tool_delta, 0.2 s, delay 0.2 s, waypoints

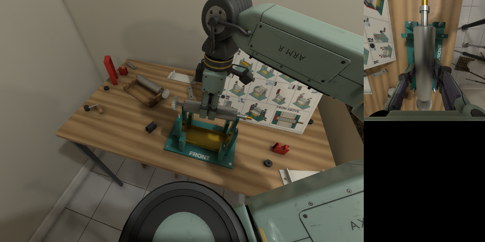R 83 350 323, 1 100 -1, -29 -1 -96, 39. Base. Head 2 52. Camera 1339, 0 79 62, 100 0 0

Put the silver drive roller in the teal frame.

R500500504500500500492 B501500500 E498500
